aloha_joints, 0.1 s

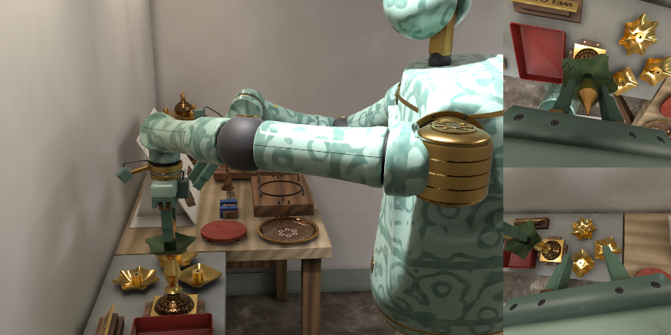R joints 49 45 -36 107 -151 90 -14, 566 -228 239, 55 30 -78, 48 -88 0, 51. L joints 96 -9 -107 41 -106 96 -149, 567 -30 195, 0 1 -100, 20 -98 -1, 39. Torso joints 371. Base. Camera 161 1074 714, 19 -93 -31, -98 -20 -2
[1.681, -0.158, -1.859, 0.718, -1.852, 1.673, -2.595, 0.35, 0.856, 0.785, -0.631, 1.875, -2.643, 1.565, -0.247, 0.46, 0.371, 0.000, 0.000, 0.000]

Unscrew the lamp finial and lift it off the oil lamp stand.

[1.685, -0.156, -1.866, 0.722, -1.842, 1.669, -2.724, 0.00, 0.856, 0.785, -0.631, 1.875, -2.643, 1.565, -0.247, 0.46, 0.371, 0.000, 0.000, 0.000]
